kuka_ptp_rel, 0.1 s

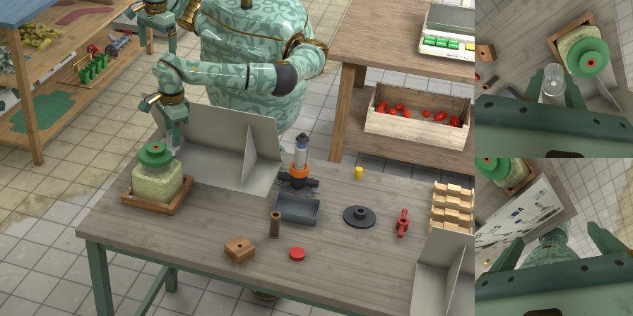R joints 143 29 -95 103 -91 119 -146, 400 -98 1173, 0 0 -100, 0 -100 0, 110. L joints 117 22 -94 71 143 -119 66, 587 135 1049, 0 0 -100, -39 -92 0, 35. Torso joints 262. Base. Camera 1589 1124 2009, -64 -49 -59, -62 78 3

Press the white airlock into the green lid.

L: PTP_REL {A1 0.44, A2 -2.56, A3 -0.11, A4 -1.11, A5 0.63, A6 0.19, A7 1.32}
L: GRIP(24.3)
